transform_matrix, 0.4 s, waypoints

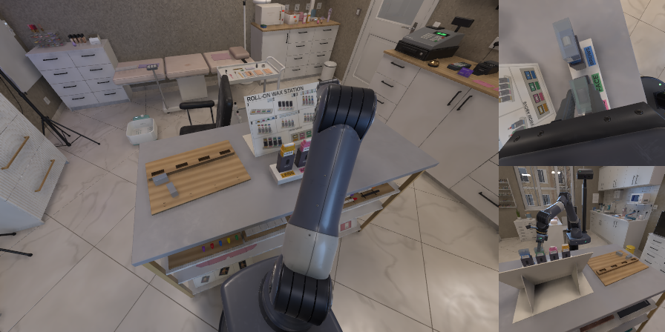R 525 -404 1062, 0 -34 -94, -100 -1 0, 27. Base. Head -18 48. Camera 16 127 1575, 64 -21 -74, -32 -95 0
matrix: 0.007 -1.000 0.000 0.525 -0.940 -0.006 -0.342 -0.404 0.342 0.002 -0.940 1.062; gripper: 0.027
base: 0.000 0.000 0.000
head: -0.322 0.831

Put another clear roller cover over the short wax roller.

matrix: 0.005 -1.000 0.000 0.524 -0.940 -0.005 -0.340 -0.404 0.340 0.002 -0.940 1.061; gripper: 0.041
